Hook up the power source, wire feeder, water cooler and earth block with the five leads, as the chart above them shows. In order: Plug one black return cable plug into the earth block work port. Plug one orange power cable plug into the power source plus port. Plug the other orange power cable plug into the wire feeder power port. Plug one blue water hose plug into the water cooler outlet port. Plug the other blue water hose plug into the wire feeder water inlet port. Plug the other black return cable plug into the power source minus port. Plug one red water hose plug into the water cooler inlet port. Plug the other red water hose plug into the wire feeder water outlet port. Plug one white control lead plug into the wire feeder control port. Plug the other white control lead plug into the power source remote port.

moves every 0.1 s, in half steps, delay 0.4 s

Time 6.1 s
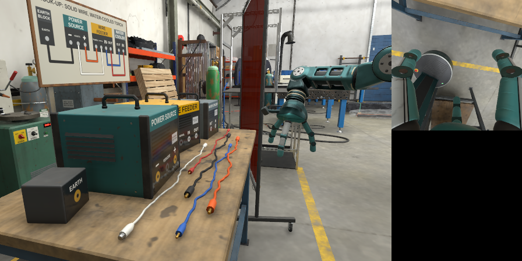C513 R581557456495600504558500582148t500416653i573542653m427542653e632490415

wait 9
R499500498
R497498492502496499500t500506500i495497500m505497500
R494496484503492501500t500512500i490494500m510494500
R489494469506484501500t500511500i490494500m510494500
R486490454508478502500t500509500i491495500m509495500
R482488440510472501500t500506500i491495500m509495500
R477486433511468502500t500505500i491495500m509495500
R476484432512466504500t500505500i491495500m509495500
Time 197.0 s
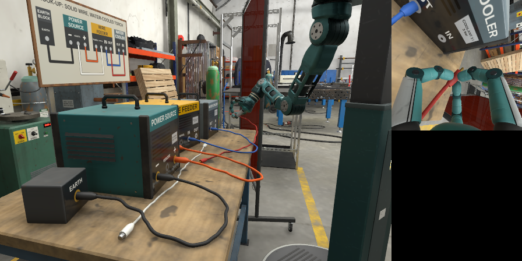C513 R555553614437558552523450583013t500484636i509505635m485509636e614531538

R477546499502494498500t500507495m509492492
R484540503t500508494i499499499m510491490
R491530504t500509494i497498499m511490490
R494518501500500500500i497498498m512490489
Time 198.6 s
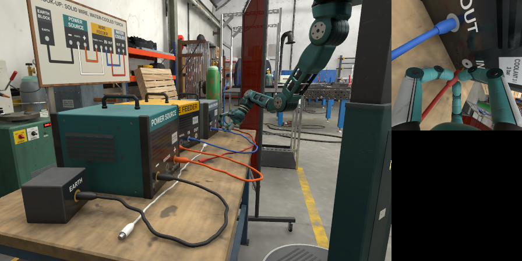C513 R540571609430561538499446584013t500484636i510506636m485509636e607528541

R491498504m509492492
R491500504m509492492
R490500502m509492492
R494498501502500508500t500506496i497498498m508493493
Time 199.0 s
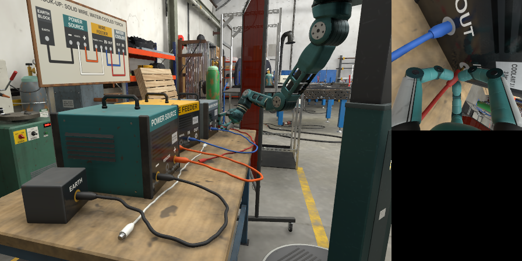C513 R537570609430561538499446584013t500484636i510506636m485509636e605527542

R494496501505498515500t500507496m509492493
R494494501509496523500i496497497m510492492
R494492501510494528500t500508495i496497497m511491491
R494494501510494526500t500509494m511490490
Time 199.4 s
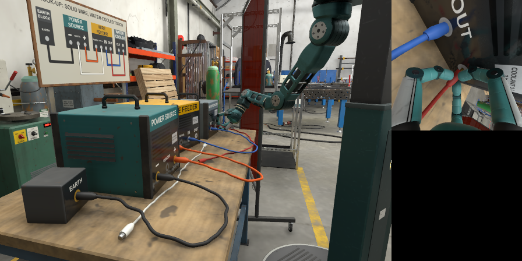C513 R536570610430561538499446584013t500484636i510506635m485509635e604526543

R494496501508496519500m511491490
R494496501505498511500t500508495i499499499m511490491
R490494502m511490491
R491496504m511490491
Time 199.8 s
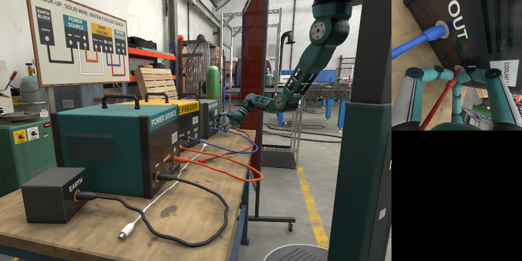C513 R535569610420545539506442581011t500484636i507504633m485509635e608528541

R491498504i500500501m511490490
Rm511490490
R494498501t500508494m511490490
Rm511490490
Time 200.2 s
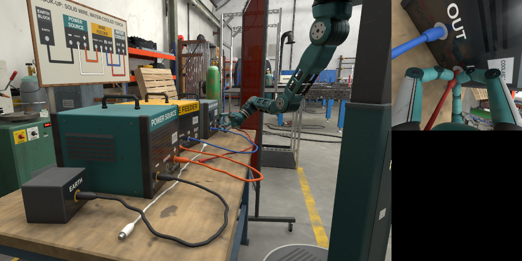C513 R535569610417539539509440580010t500484636i506504633m485509635e609529541

Rm511490490
Rt500507496m508492493
R498498500t500502499m503497498
R500500500t500499500i501500500m500500501
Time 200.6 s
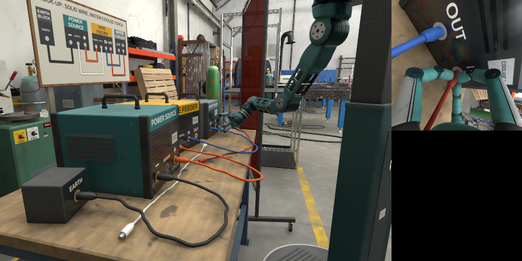C513 R534569610417539539509440580011t500484636i507504634m485509635e609529541

R502502500502500502500t500498500i501501500m499501500
R502504500t500498500i502501500m498501500
R504506499501500504500t500497500i503502500m497501500
R506508499501500504500t500497500m497502500
R506510499501500504500t500498500i503502500m498501500
R504508501501502504500i506504501m499500500
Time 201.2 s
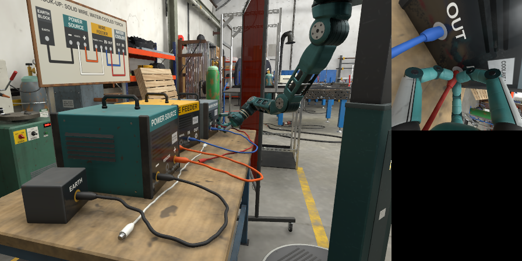C513 R535569610416538539510440579012t500483636i507504634m485509636e609529541

R504508499t500501500i506504501m502499500
R504506499502500502500i506503501
R502504500i503502501
Ri501501501
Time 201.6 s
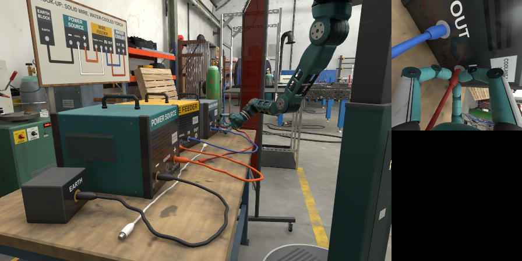C513 R535570610415535540511439578019t500480636i510506634m482511636e610529540

Rt500500501m500500501
Rt500502501i499499501m501499501
Rt500505501i497498501m504498501
Rt500505500i496498501
